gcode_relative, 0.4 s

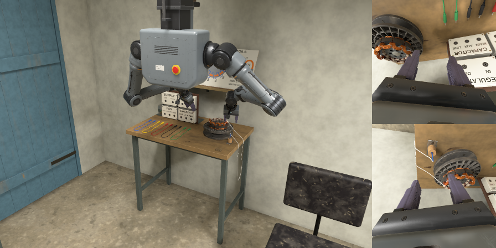R 417 -155 191, 48 16 -86, -33 94 0, 60. L 473 178 203, 49 -8 -87, 36 92 12, 60. Base. Camera -1244 -782 869, 80 47 -37, 50 -86 0

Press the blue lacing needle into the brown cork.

T1 G91 G1 X-2.4 Y-1.1 Z6.2
